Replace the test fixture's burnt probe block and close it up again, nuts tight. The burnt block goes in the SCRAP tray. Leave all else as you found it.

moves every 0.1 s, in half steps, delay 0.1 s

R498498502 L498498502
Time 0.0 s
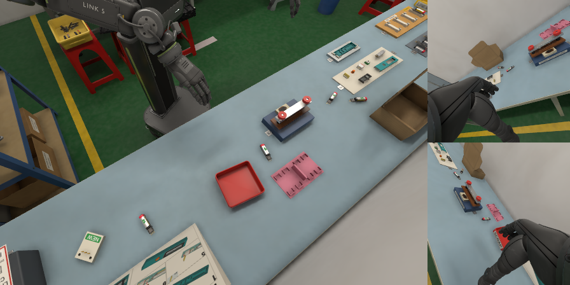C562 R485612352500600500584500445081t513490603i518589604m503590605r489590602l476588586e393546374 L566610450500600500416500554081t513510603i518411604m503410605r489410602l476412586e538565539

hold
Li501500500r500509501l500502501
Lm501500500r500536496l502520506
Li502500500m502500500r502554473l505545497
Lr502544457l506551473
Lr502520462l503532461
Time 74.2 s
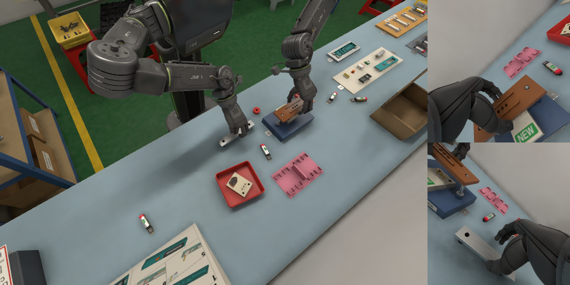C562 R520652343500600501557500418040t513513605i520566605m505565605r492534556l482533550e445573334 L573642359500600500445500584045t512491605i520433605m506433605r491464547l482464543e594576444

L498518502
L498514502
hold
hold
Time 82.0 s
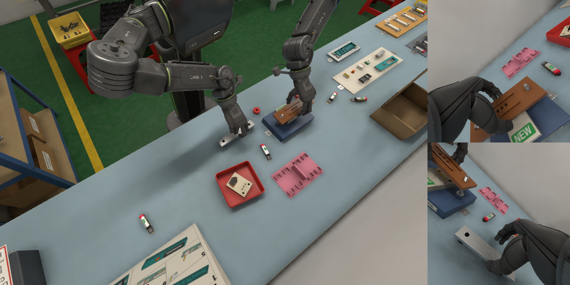C562 R520652343500600501557500418040t513513605i520566605m505565605r492534556l482533550e445573334 L573644359496600497445500584045t513491604i520433606m506433605r491464547l482464543e595579445

L498500502500498500500
hold
hold
L498498500500502500500
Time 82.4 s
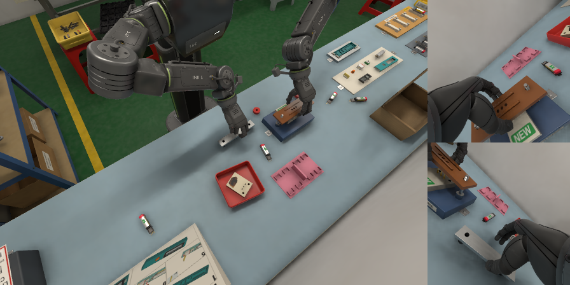C562 R520652343500600501557500418040t513513605i520566605m505565605r492534556l482533550e445573334 L573645359496600497444500583045t513491604i520433606m506433605r491464547l482464543e595579445

L498500500
hold
L500500502500502500500
hold
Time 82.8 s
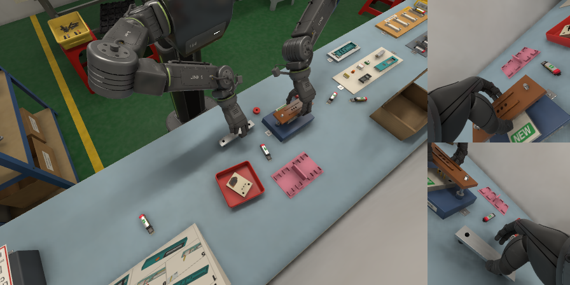C562 R520652343500600501557500418040t513513605i520566605m505565605r492534556l482533550e445573334 L573645359496600497445500584045t513491604i520433606m506433605r491464547l482464543e595579445

L501500504500500500500e498494498
L499500504500498500500
hold
L498498502500498500500
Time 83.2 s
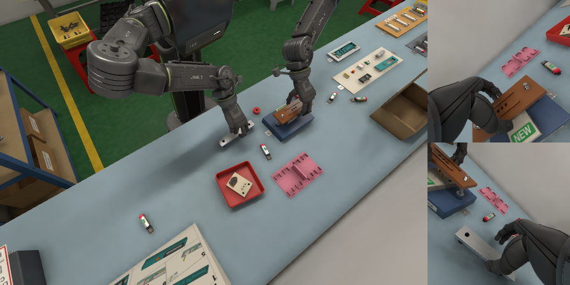C562 R520652343500600501557500418040t513513605i520566605m505565605r492534556l482533550e445573334 L573645359496600497445500584045t513491604i520433606m506433605r491464547l482464543e595578445

L498498502500498500500
L497500503
hold
L498500502500502500500
hold
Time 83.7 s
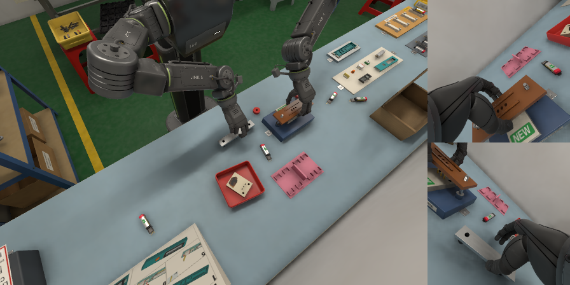C562 R520652343500600501557500418040t513513605i520566605m505565605r492534556l482533550e445573334 L573645359496600497444500583045t512491604i520433606m506433605r491464547l482464543e595578445

hold
hold
hold
R500512500498498500500 L498512502
R500526500 L498526502
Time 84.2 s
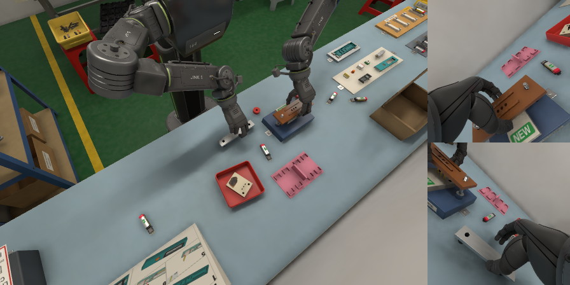C562 R520652343500600500557500418040t513513605i520566605m505565605r492534556l482533550e445573334 L573645359496600498445500584045t513491604i520433606m506433605r491464547l482464543e595578445

R500536500 L498534502500498500500
R500534500t500503500i500498500m500497500 L498532502
R498526500t500505500i500495500m500495500 L498528502
Rt500505500m500495500 L498524502t500489499i500505499m500506499
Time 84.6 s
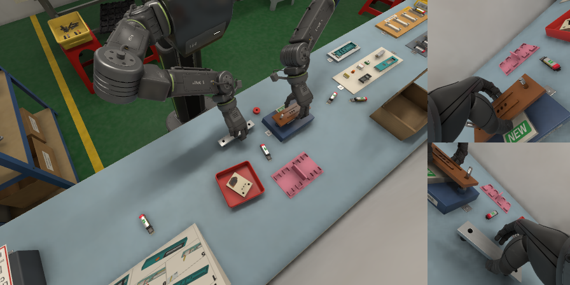C562 R520658343500600500557500418037t513514605i520565605m505564605r492534556l482533550e446576333 L573651359496600498445500583045t512491604i520433606m506433605r491464547l482464543e595581444

R498506502t500505500i500496500m500495500 L498516502t500496500i500502500m500502500
Rt500505500i500496500m500495500 L498510502t500501500i500499500m500499500
Rt500504500i500496500m500495500 Li500499500m500499500
Rt499500500i500496500m500499500 L498496502t500502500i500498500m500499500
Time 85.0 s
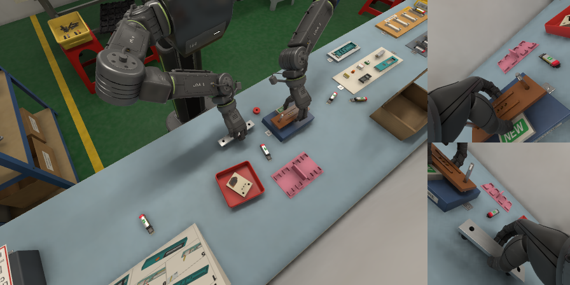C562 R520659343500600500557500418026t513520605i520559605m505558606r492534556l482533550e447578333 L573653359496600498445500583048t512492604i520431606m506431605r491464547l482464543e595583443

Ri500496500 L498478502t500503500i500498500m500498500
Rt500506499i500499500m500497499 L498452502t500506500i500494500m500494500r500501501l500501501
Rt501512497i500498499m500495498r500500498l500500498 L498422500i500494500m500493500l501502504e494454511
R498494502t502516496i499496499m500493498l501500498 L501400504500502500500t500503500m500495500r500500504l500501503
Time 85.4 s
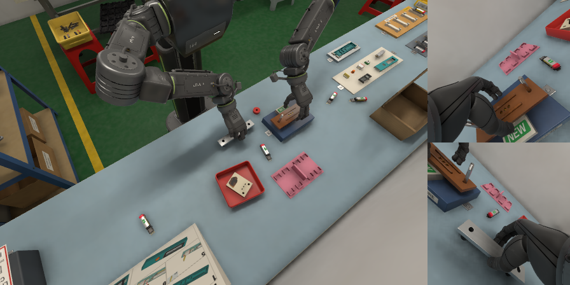C562 R520659343500600500557500418025t512519605i520557605m505557605r492534555l482533550e447578333 L573649359496600498444500583056t512496604i520427606m506427605r491465547l481465543e595582444

R498474502r500500497e497480505 L508396519500506498500r500501503l501501504
R500448502t501513497i499494499l501500498e492464510 L519410539500510498500t500497500i500501500m500503500r500501507l501501505
R511420506m499492497r500500498e491448514 L533444568502518498500t500491500i500506500m499509500
R525402511r500500498l500500498e500442520 L547478594501526496500t500495500i500510500m500505500
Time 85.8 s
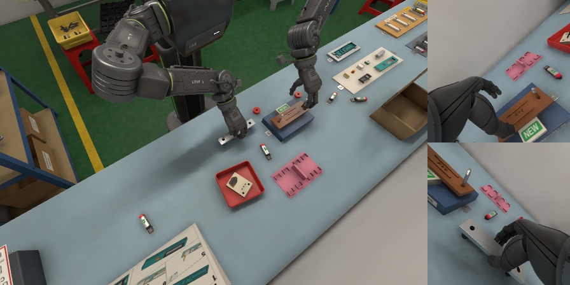C562 R520655343500600500557500418023t513521604i519558605m506557606r492534553l483533548e446575333 L575634362497600497447500585059t512496604i520425606m506425605r491466553l482467549e595573449

R556406521e536444523 L557506612503530495500t500495500m500505500
R584418529r500500498l500500498e572452527 L563522619503532495500t500496500i500503500m500504500
R606430536e597462530 L560540614503530495500t500496500i500501500
R617438540500502500500r500500498l500500498e606470536 L553556601503526497500t500496500i500503500l500500499
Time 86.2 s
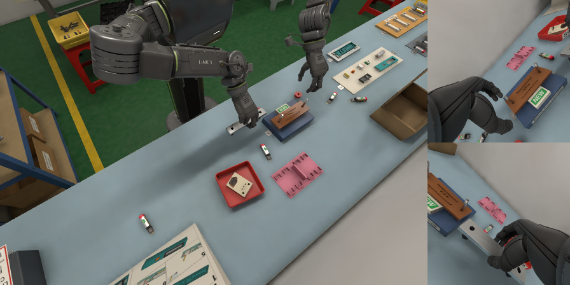C562 R529640346500600500557500418023t513521604i519558605m505557605r492534550l482533545e450566337 L584634380499600499462501593044t512489605i520433606m505433605r491466555l482467550e599576470

R620440541e609476541 L536582572503520497500t500499500i500501500
R620442541r499501498l500501499e606482546 L520602545
R620442541e603488549 L507600521
R619444539502502498500e600494554 L500584510
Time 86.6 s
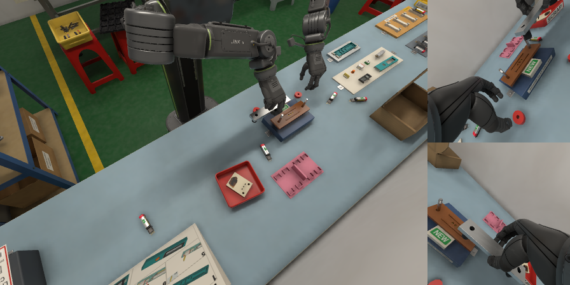C562 R549631352499600500556500417023t513521604i519558605m505557605r492535548l482533544e467562343 L590648391500600500472500596041t512487605i520435606m505434605r491466555l482467550e600584484

R613448539 L497554505
R602460537
R578496528t500513497i500494498r500501499l500501499
R551534517
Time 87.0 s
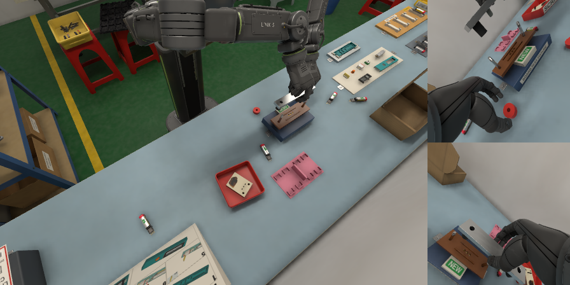C562 R568624358499600500556501417023t513521604i519558605m505557605r491535548l482534544e483561352 L590657392500600501472500596041t512488605i520434606m505434605r491466555l482467550e601588483

R524556507
R509560502e525532503
R500544500e515520501
hold
